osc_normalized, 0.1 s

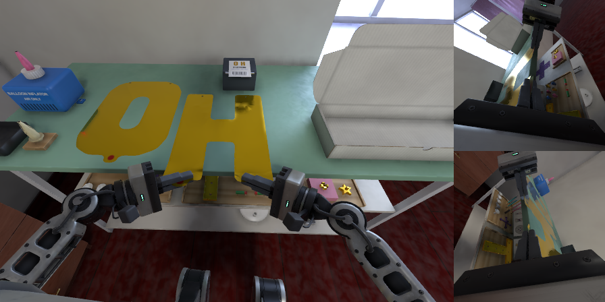R 358 -17 8, 43 88 -19, 36 3 93, 2. L 348 128 9, 52 -83 -18, -36 -2 -93, 2. Base. Camera 116 8 405, 63 7 -77, 10 -99 0

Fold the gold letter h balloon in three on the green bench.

[-0.007, -0.001, 0.063, -0.012, 0.110, 0.001, 1.00, -0.007, -0.001, 0.063, -0.005, 0.103, 0.000, 1.00, 0.000, 0.000, 0.000]
